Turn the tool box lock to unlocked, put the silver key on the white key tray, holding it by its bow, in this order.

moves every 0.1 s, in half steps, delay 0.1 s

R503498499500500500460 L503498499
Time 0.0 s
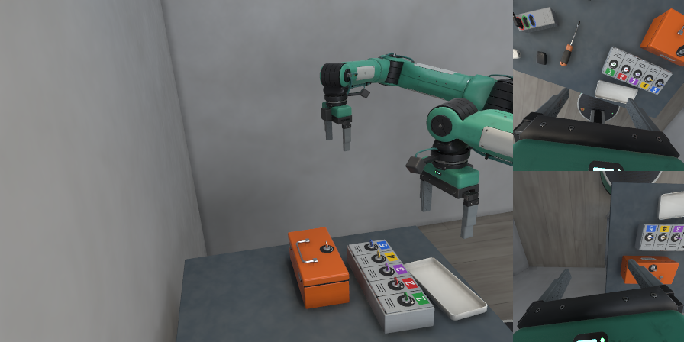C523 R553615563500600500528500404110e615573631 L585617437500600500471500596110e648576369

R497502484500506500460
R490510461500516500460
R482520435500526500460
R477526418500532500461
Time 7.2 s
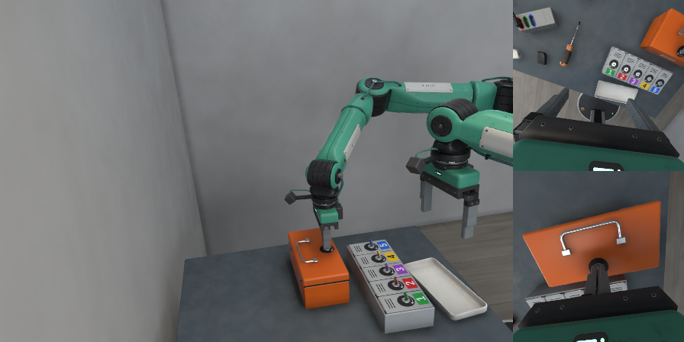C523 R531665498499600500494500600001e583580570 L585617437500600500471500596110e648576369

R502470501500498500500
R502460501
R502460501
R504466501
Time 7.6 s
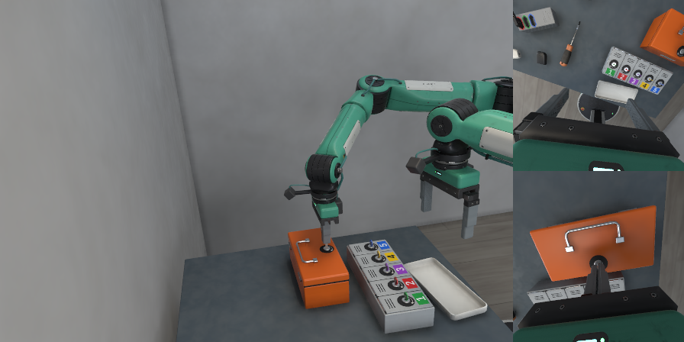C523 R531660498500600500492500600001e584578570 L585617437500600500471500596110e648576369

R504480501
R502492501
hold
hold
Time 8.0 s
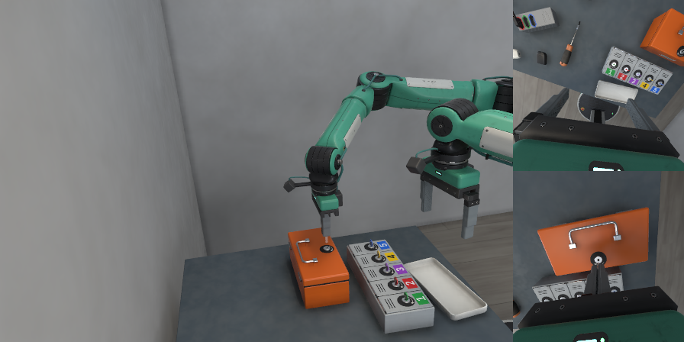C523 R531655498500600500492500600001e584576571 L585617437500600500471500596110e648576369

R526496492496500499500e501496503
R553494482492500499500e504488514
R575492477489500501500
R590492471487500500500
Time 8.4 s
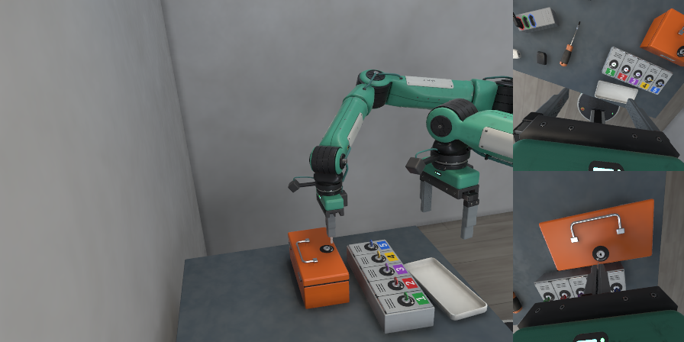C523 R536655496500600497492503600001e585574573 L585617437500600500471500596110e648576369

R598494467486500497500
R598496467484500497500
R598500467484500497500
R598502467482500498500
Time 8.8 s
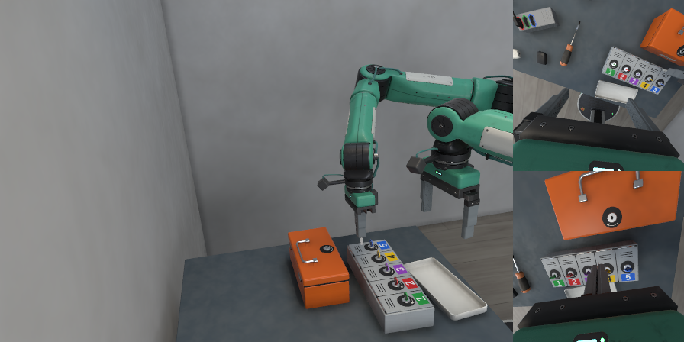C523 R556654489501599487492513599001e586572580 L585617437500600500471500596110e648575369

R598506467480500497500e503504516
R597512469480500497500
R595518469478498497500
R593524468476498496500
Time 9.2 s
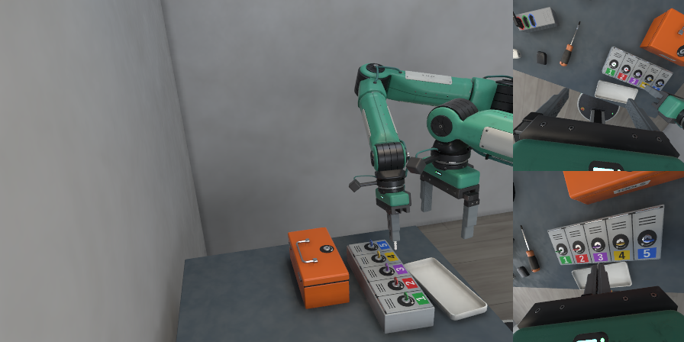C523 R576656482502596473492527596001e587572583 L585617437500600500471500596110e648576369

R590536471473500497500
R582546475472500497500
R570562481468500495500
R558572486467500497500e499584521
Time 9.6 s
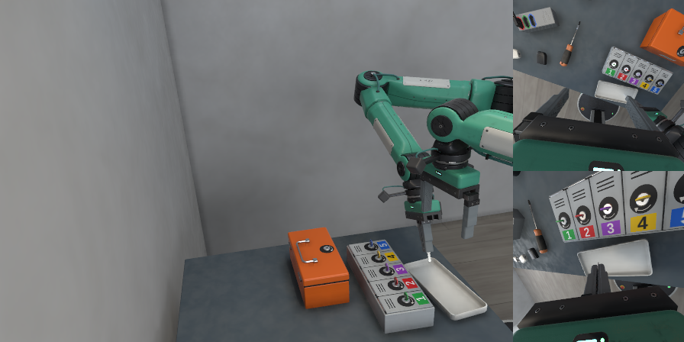C523 R595663476504590456492544589001e586579586 L585617437500600500471500596110e648576369

R538568494472500497500e504580525 Le497500503
R520556498477500499500e508568522
R508538501485500499500e508550515
R504518501e504524508
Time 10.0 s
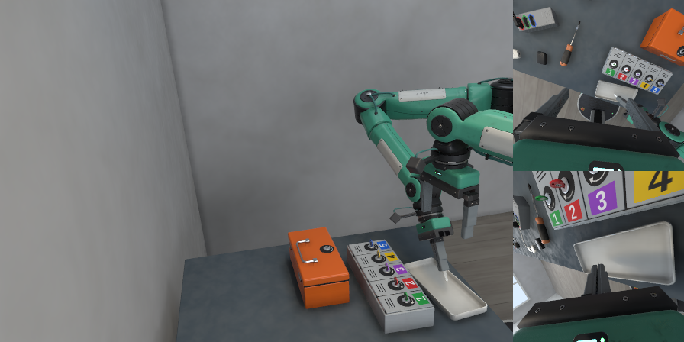C523 R603678474505579438493562578001e587596591 L585617437500600500471500596110e648575369

hold
hold
R503500499498500499500
hold
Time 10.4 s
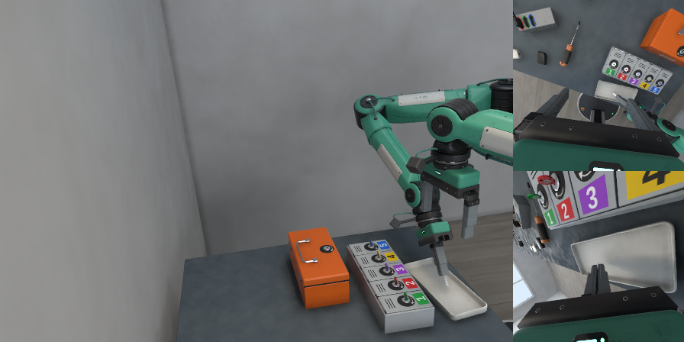C523 R604680474506577436494564577001e588599592 L585617437500600500471500596110e648575369

R502498501
R502498501
R502504501
R502508501
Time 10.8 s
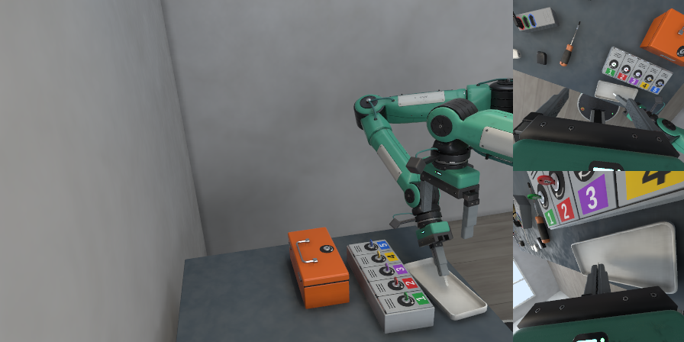C523 R604680474506576436494565576001e588599592 L585617437500600500471500596110e648575369

R502510501
R502510501
R502510501
R503510499
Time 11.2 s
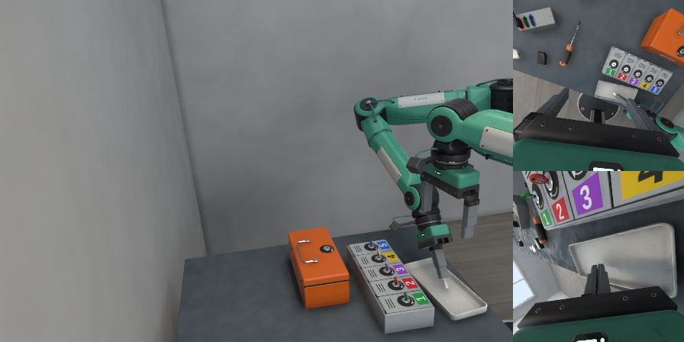C523 R604682474506576436494565576001e588601592 L585617437500600500471500596110e648575369

R503510499
R502510501
R502510501
R502498501
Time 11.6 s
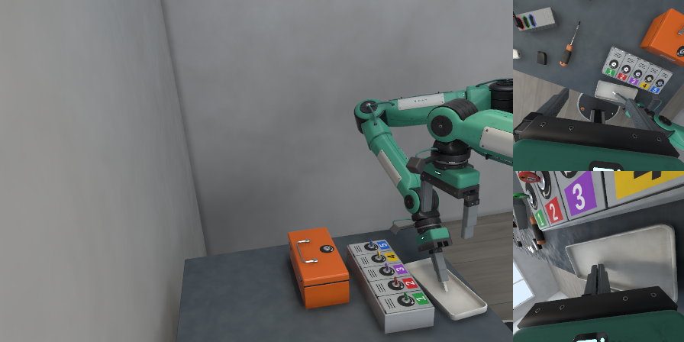C523 R604685474506576436494565576001e588603592 L585617437500600500471500596110e648575369

hold
hold
hold
hold
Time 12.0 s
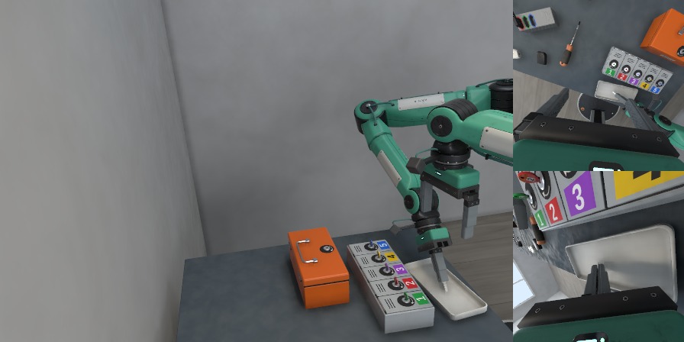C523 R603685474506576436494565576001e588603592 L585617437500600500471500596110e648575369

hold
R502498501500500500515
hold
hold
hold
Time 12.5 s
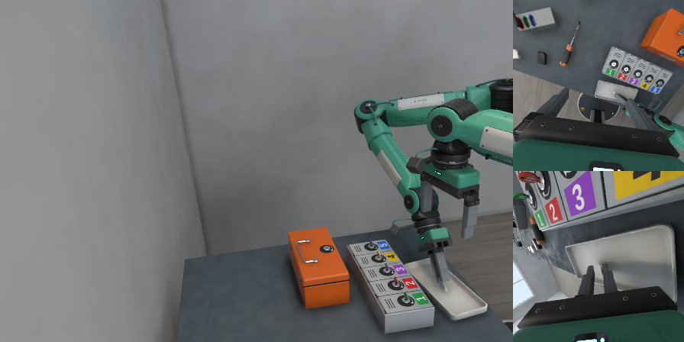C523 R603685474506576436494565576016e588603592 L585617437500600500471500596110e648575369

hold
R502498507
R501498515
R501490523
R500478532500500500524
